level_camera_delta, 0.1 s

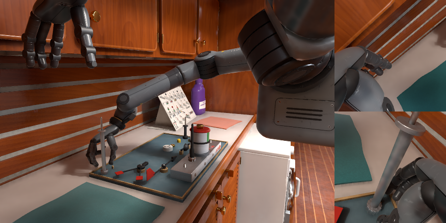R -232 345 807, 8 95 -29, -93 -4 -38, 35, tips 17 21 123, 26 73 124, 6 73 125, -13 41 67. L -182 -6 446, 0 100 1, 87 0 -50, 96, tips 17 13 122, 29 -106 123, 6 -107 125, -18 -107 121. Base. Camera 390, 0 20 98, 100 1 0

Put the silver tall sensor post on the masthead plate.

R506513484499500500494t500504500i500496500m500495500r500500500 L500500500 B500500500
